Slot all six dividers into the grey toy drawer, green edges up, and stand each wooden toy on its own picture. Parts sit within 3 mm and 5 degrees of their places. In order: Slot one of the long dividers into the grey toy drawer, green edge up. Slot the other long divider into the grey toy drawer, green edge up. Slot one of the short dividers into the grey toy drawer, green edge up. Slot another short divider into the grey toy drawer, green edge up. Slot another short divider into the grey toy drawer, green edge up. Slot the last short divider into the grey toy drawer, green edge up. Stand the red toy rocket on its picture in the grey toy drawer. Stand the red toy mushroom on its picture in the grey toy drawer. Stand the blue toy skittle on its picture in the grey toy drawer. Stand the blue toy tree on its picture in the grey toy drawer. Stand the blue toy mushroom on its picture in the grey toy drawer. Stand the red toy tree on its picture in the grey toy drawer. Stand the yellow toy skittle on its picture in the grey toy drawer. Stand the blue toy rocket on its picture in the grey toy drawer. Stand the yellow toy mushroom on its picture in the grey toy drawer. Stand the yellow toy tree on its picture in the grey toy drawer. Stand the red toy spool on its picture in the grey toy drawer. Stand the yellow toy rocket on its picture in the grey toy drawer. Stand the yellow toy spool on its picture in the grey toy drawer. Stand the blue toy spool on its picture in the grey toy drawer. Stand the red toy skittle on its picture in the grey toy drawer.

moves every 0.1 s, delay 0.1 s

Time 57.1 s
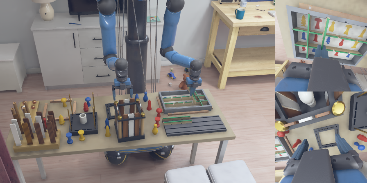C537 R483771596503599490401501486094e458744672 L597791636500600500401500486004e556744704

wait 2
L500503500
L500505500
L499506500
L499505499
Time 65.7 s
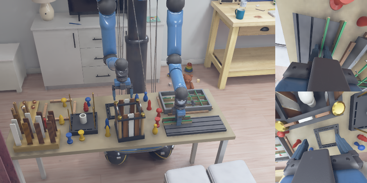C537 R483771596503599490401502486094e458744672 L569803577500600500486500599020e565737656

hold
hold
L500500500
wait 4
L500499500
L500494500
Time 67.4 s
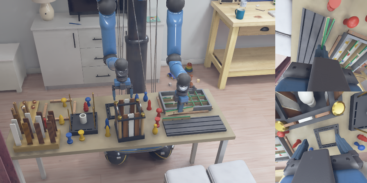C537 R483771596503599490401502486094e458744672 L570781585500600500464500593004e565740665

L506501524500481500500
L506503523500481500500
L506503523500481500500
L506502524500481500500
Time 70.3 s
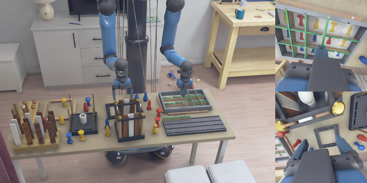C537 R483771596503599490401502486094e458744672 L582792634500600500401500486004e557743709

L499505500
L500504500
L500504500
L500504500
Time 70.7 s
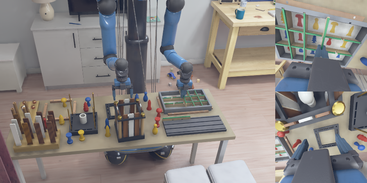C537 R483771596503599490401502486094e458744672 L582795634500600500401500486004e557743710

hold
hold
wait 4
L501500499
hold
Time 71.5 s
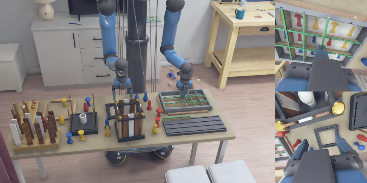C537 R483771596503599490401502486094e458744672 L582796634500600500401500486004e557743709

hold
L500504500
L500509500500499500500
L500513500
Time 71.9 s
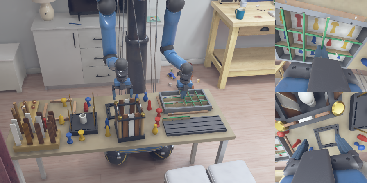C537 R483771596503599490401502486094e458744672 L582796634500600500401500486004e557743709

L500514500
L500515501
L500516501
L500517500
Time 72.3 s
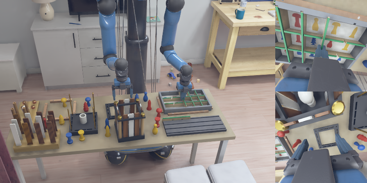C537 R482771596503599490401502486094e458744672 L582800634500600501401500486004e558743709

L500511500
L500507500
hold
hold
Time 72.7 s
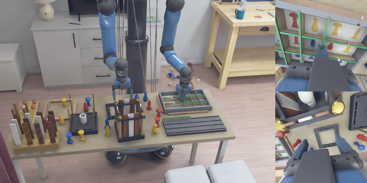C537 R483771597503599490401502486094e458744672 L582803634500600500401500485004e557743709

hold
L501500499
hold
hold
hold
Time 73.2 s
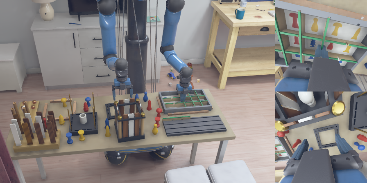C537 R483771596503599490401502486094e458744672 L582803633500600500401500486004e557743709

hold
L500501500500500500517
hold
hold
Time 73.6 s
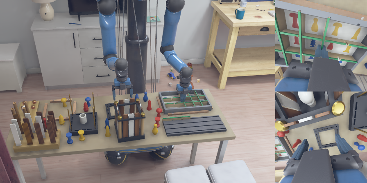C537 R483771596503599490401502486094e458744672 L582803633500600500401500486004e557743709

hold
hold
hold
hold
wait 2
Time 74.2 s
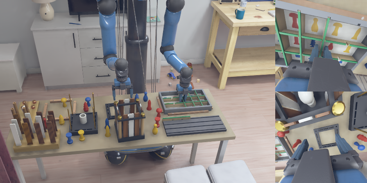C537 R483771596503599490401502486094e458744672 L582803633500600500401500486021e557743709

L500502501
hold
L500494501
L499484500
L498472496500497500500
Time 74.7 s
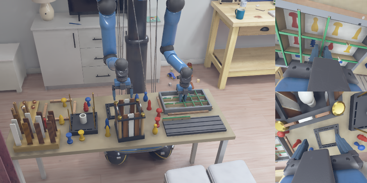C537 R483771596503599490401501486094e458744672 L582803634500600500401500486021e557743710

L497465492500492500500
L496472487500487500500
L495483483500484500500
L494492481500483500500
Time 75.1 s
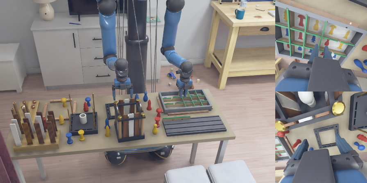C537 R483771596503599490401502486094e458744672 L581789629500600500404500471021e560744704

L494498481500483500500
L494501482500482500500
L494503482500482500500
L494504482500482500500
